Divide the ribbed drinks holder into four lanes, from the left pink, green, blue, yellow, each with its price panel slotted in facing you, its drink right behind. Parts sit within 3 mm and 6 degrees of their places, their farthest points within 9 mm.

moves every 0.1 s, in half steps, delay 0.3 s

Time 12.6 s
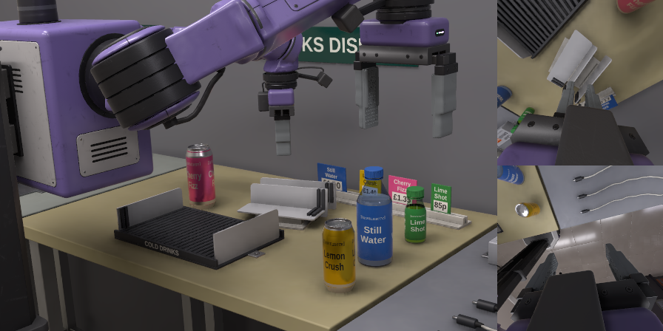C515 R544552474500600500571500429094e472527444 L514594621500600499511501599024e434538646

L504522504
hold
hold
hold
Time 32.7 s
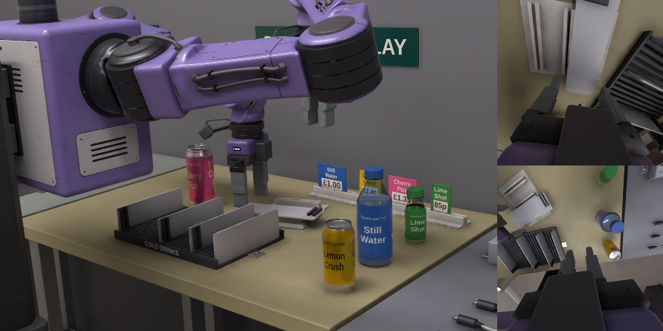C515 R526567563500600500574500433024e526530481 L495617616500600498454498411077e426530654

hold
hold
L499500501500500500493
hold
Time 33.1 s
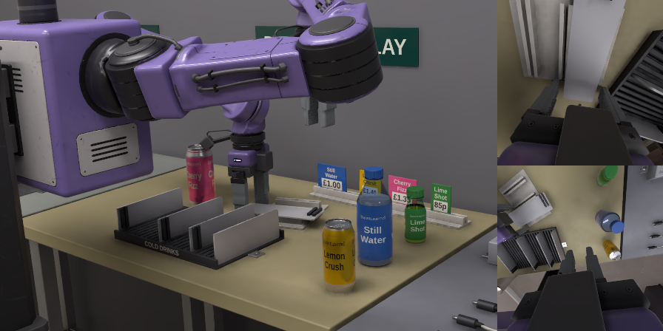C515 R526567563500600500574500433024e526530481 L495621616500600498454498411077e427532653

L500500500500500500493
hold
L500500500500500500493
hold
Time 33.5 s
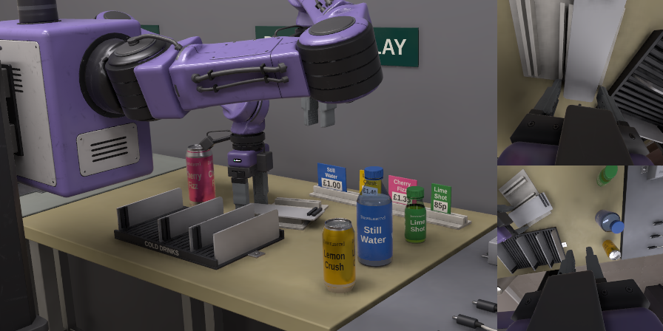C515 R526567563500600500574500433024e526530481 L495621616500600498454498411065e427532653

L500500500500500500493
hold
hold
hold
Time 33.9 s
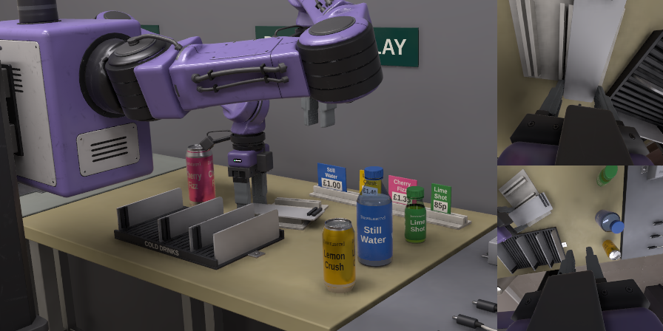C515 R526567563500600500574500433024e526530481 L495621616500600498454498411057e427532653

L499498499500500500493
L499498499500500500504
hold
L500500500
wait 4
L499484501e490496508
L499464501501500499500
L500440503504504496500
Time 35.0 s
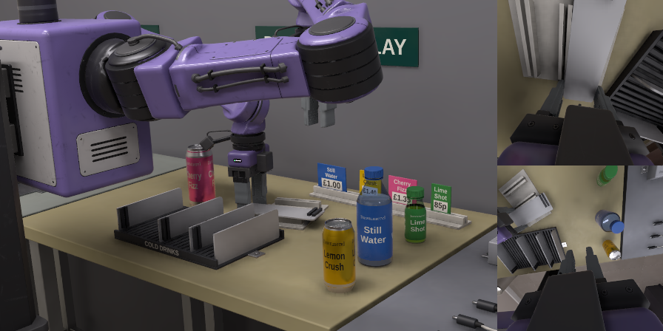C515 R526567563500600500574500433024e526530481 L495621616500600498453498411057e427532653

L502422504511512494500
L506406508523526486500e483436501
L508398512533536478500e477432501
L511398515538546470500e469432504
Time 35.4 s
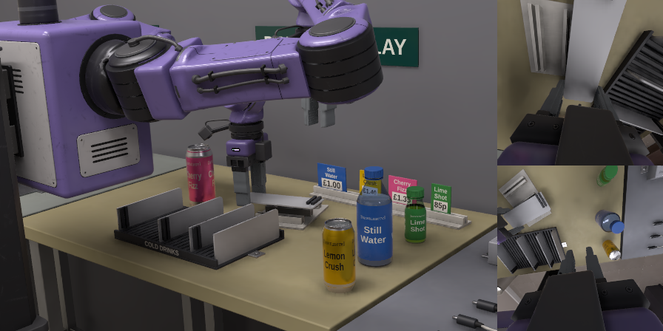C515 R526567563500600500574500433024e526530481 L495614617502600500452501412057e426529654

L512400516541552464500e461436508
L514400515539554460500e450446517
L515400513536554457500e440460524
L516404509532552453500e432480536
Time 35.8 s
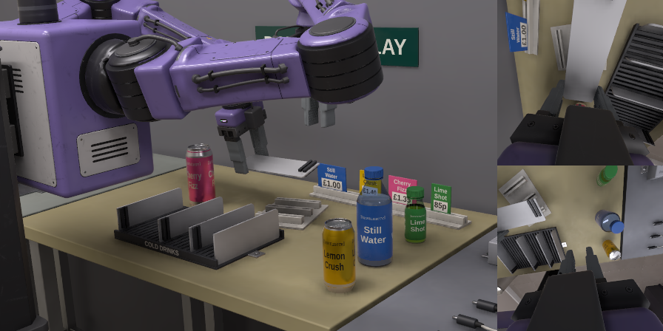C515 R526567563500600500574500433024e526530481 L497595619520596518434527429057e422516655

L517414508527552449500
L517436505521554447500
R499500501 L516460503517554445500
R493496510500498500500 L513478501511554443500
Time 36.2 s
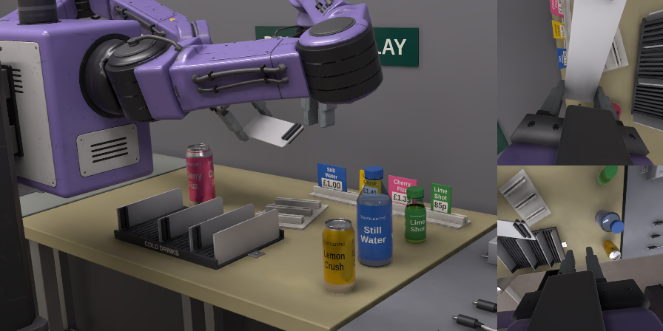C515 R526567563500600500574500433024e526530481 L500577621554580526428560464057e411508659

R487490520 L510484498507554444500
R478484531500496500500 L506490497503548449500
R471482538499494499500 L503492497499540456500e436600526
R468480541500492500500 L504496496495536463500
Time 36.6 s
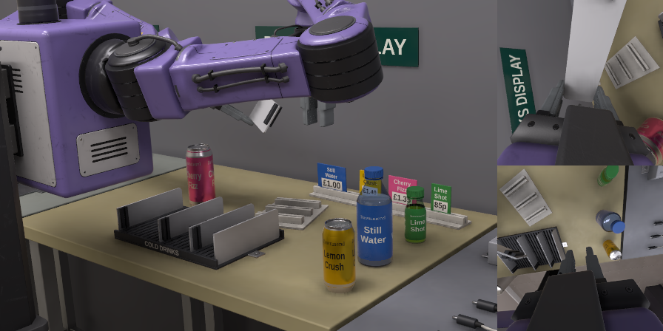C515 R526566564500600500574500433024e526530481 L503569621584553508447585494057e397516669

R468478544500490500500 L503498497494534468500e439650505
R466478547500490500500 L501498499493532469500
R462476552500490500500e514480562 L499498504491528468500
R458474559500488500500 L499496504491528468500
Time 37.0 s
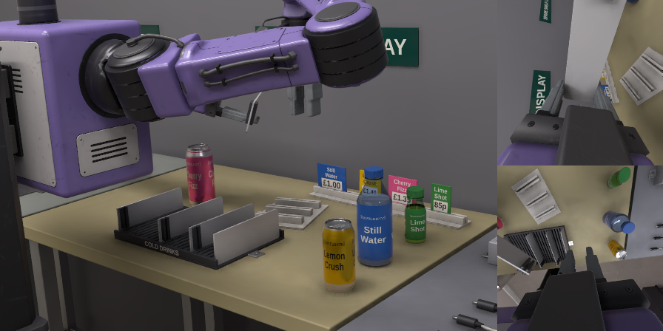C515 R520563571500600500577500436024e529526489 L504567620595528484472596504057e384532675

R450470571501484501500 L500498503490524472500
R440466581501480501500 L501498501490520478500
R435466590500478500500e497464608 L500498500494512486500
R431470591500480500500e490470610
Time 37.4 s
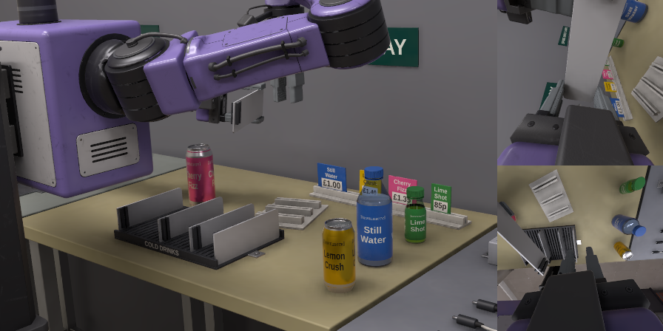C515 R513558582500600499582500442024e532522500 L503566620593509464492600503057e375556673

R435482587500484500500e485480603
R446494572503488500500e484488583
R466510547503492500500
R484516523
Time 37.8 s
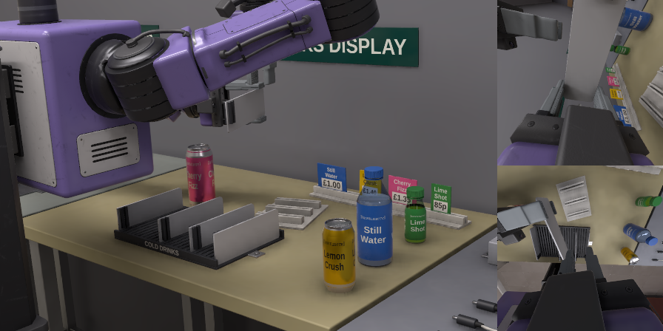C515 R501552598500600499589499453024e532515520 L503566620591500458501600500057e374562671

R496514504
R500506500
L500500500
hold
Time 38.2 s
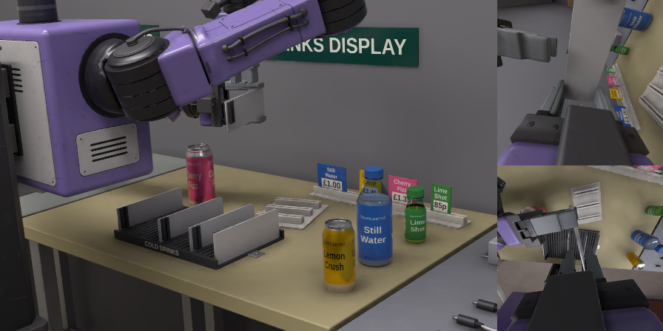C515 R495554607500600500591499458024e529513531 L503566620591500458500600500057e374562671

hold
R500512500500498500500
R500526497500498497500
R500540497
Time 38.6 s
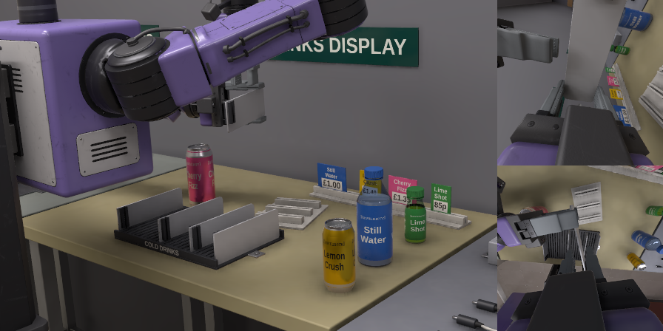C515 R495554607500600500591500458024e530514531 L503566620591500458500600500057e374562671

R499544499e508528500
R500536500
R500522500
R500510500
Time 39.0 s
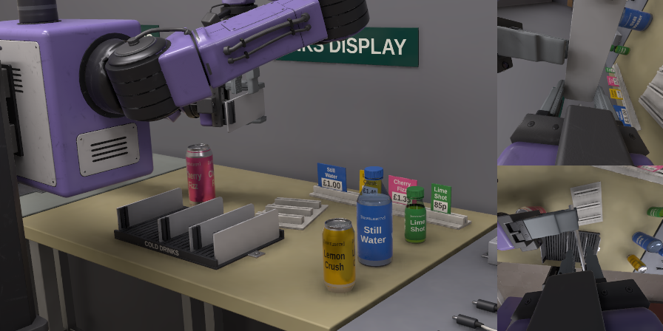C515 R495559606502600500591499458024e530516531 L503566620591500458500600500057e374562671

hold
hold
R500500500500498500476
hold
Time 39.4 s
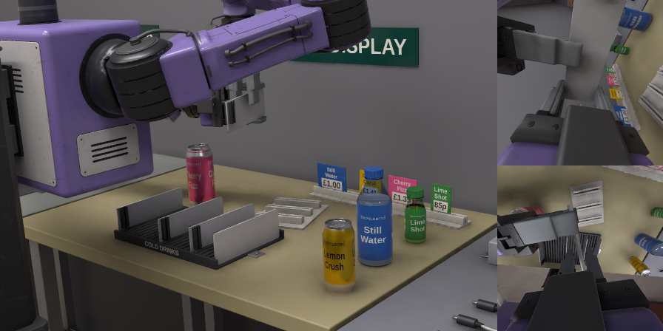C515 R495564606502600500591499458024e531519532 L503566620591500458500600500057e374562671

hold
hold
hold
hold
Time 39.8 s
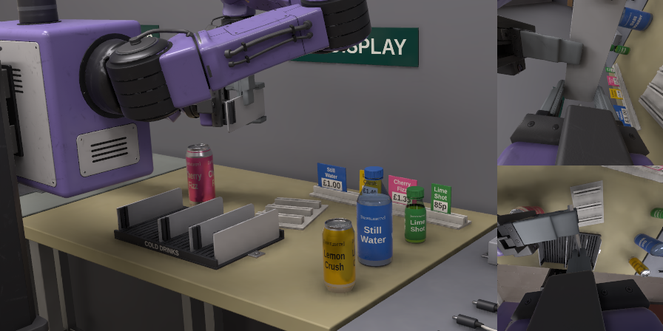C515 R495564606502600500591499459002e531519532 L503566620591500458500600500057e374562671

L500500500500500500516
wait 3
L492500503
L478500510
L459500519500498503500
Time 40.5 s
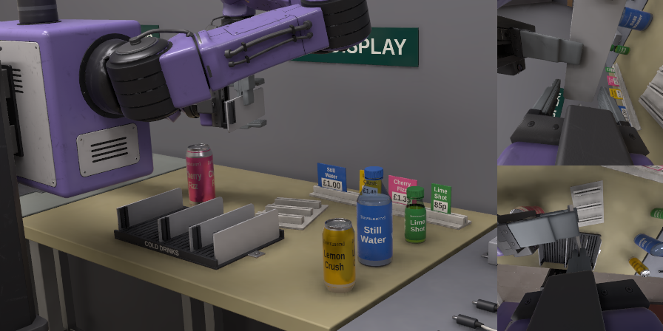C515 R495564606502600500591499459002e531519532 L503566620591500458500600500073e374562671

L442500531502496504500
L433500545505486515500
R499498499 L431502559510476528500
L436502568513464542500e428396502
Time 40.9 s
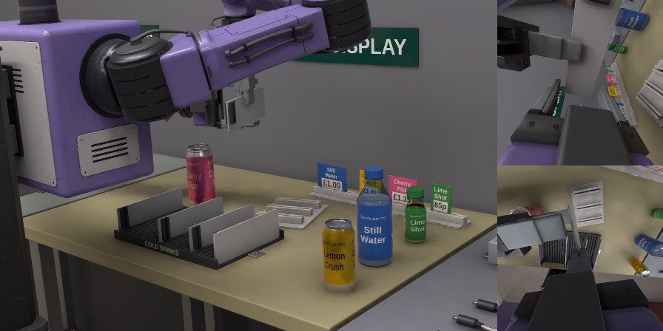C515 R495564606501600500591499459002e531519532 L499566623591501459499600500073e370561671

L444504576514458550500e449398497
L449506575510454558500
L450508573506452559500
L450508571502452561500
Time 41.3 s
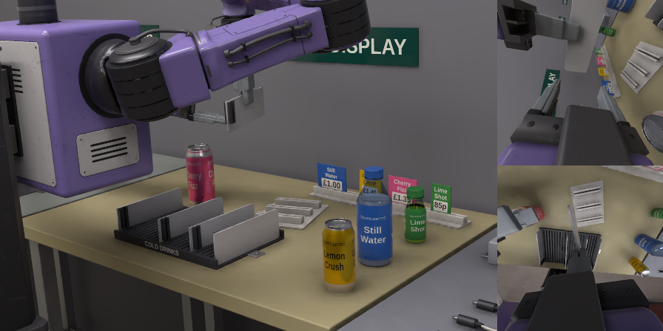C515 R495564606502600500591499459002e531519532 L485567636595525479476597505073e353543672

L448506569499452561500
L446504569493452561500
L444502568489452560500
L444502565485452559500
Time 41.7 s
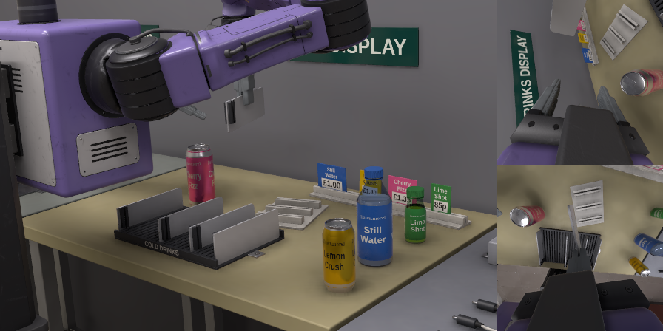C515 R495564606502600500591499459002e531519532 L477568648584555504445584496073e351534671

L442500561480452558500e538460505
L441498560476452556500e540464504
L442494558473454554500
L445494555469454550500
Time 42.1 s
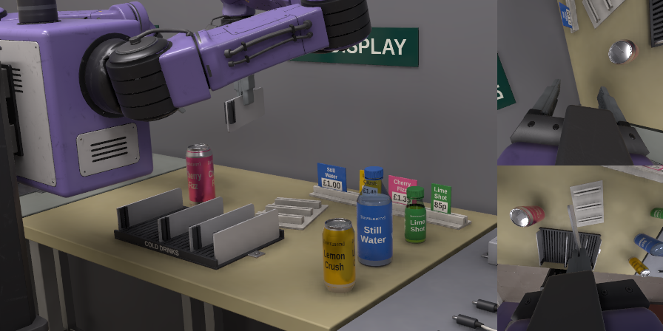C515 R495564606502600500591499459002e531519532 L466568660553582520424557470073e355526672

L447494552467454546500
L455494543469460537500
L466494531476470527500
L480496517485482516500
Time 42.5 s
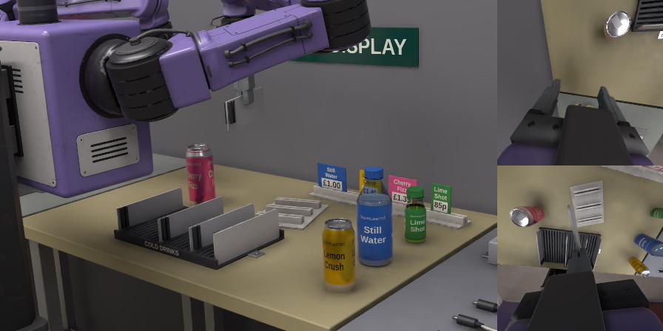C515 R495564606502600500591499459002e531519532 L456568671518597513424522439073e362519672

L490496508
hold
hold
hold
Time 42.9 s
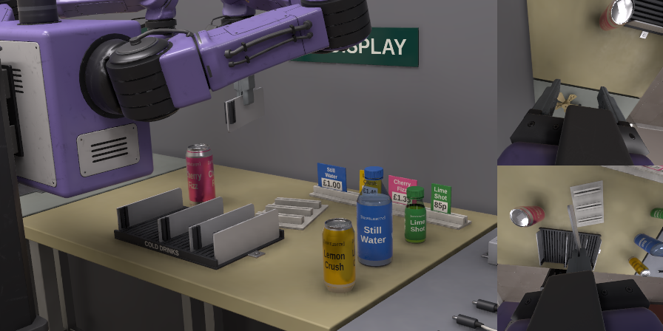C515 R495564606502600500591499459002e531519532 L450567677501600501434501425073e366516671

R490506499500502500500
R477516496500504500500
R454532491500508500500
R436544488500512500500e498512520
R417558484501518501500e494514530
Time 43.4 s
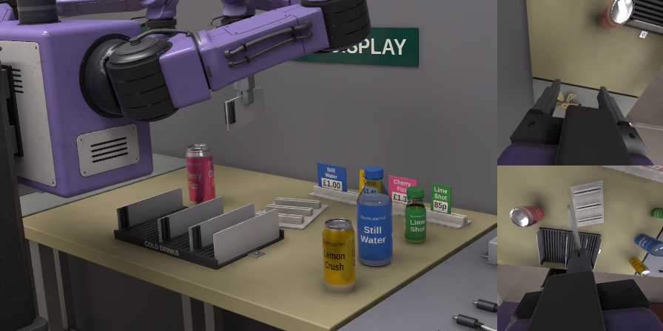C515 R495564606501600500591499459002e531519532 L450567677500600501434501425073e366515671

R408566482500522503500e492518539
R406572482500524503500e487518547
R407576481500524503500e484518550
R411580482501524501500e480522555
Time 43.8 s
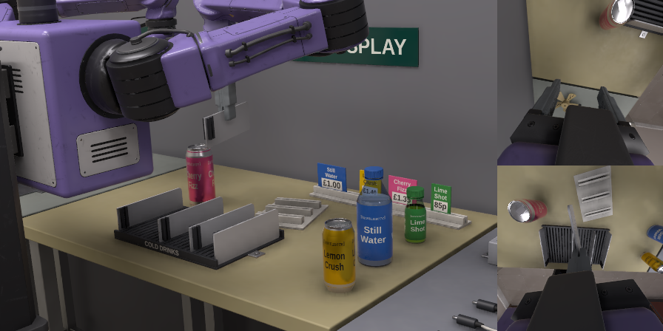C515 R484572604502600500588499452002e530521535 L450567677500600501434501425073e366515671

R418584483501520501500e480532555
R440592489500514503500e481544548
R464596492500510503500e486554533
R486584495e497550516
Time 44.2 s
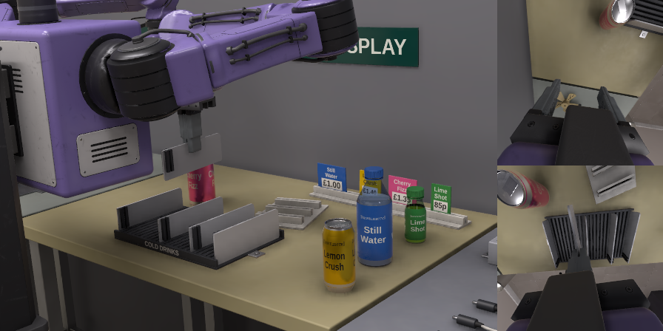C515 R466586601501600500579499439002e528524545 L450567677500600501434501425073e366515671

R497564497e499542507 Le501500501
R500540500e500526503
R500524500e497520503
hold
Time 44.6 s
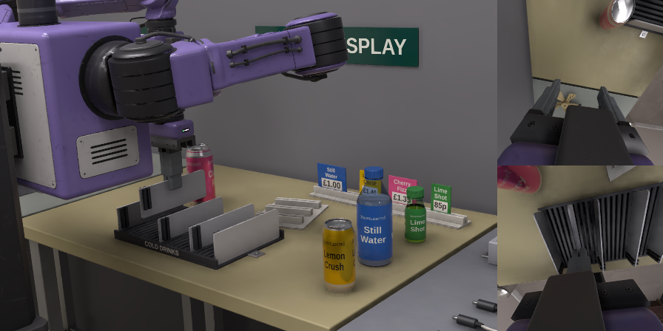C515 R458605599500600500574500433002e525534552 L450567677500600501434501425073e366515671

hold
hold
hold
hold
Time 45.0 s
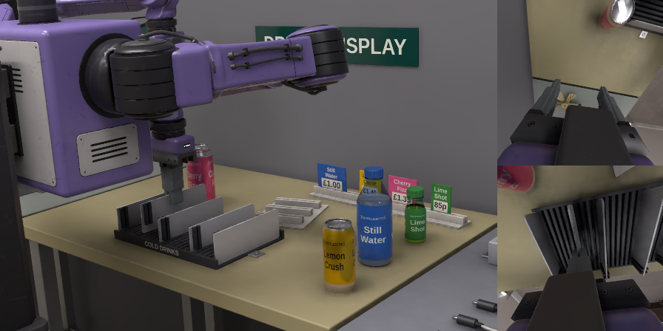C515 R458609599500600500574500433002e525537552 L450567677500600501434501425073e366516671

R500504500
R499510499
R499516499
R499518499
R500520500
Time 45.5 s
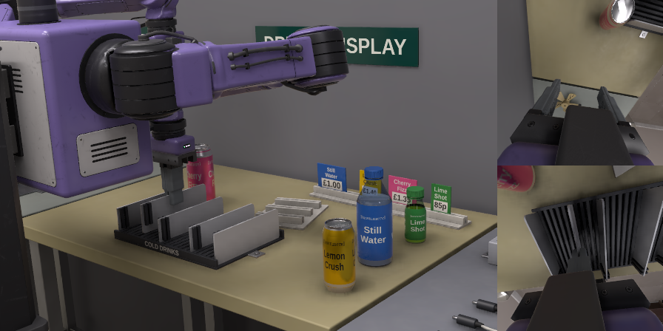C515 R458610599500600500574500433002e525537552 L450567677500600501434501425073e366516671

R501524499
R501526499
R500526500
R500522500
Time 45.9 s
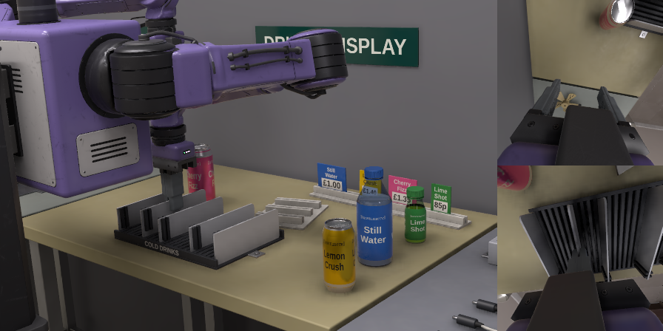C515 R458612599500600500574500433002e525538553 L450567677500600501434501425073e366516671

hold
hold
hold
R501510499e500514497
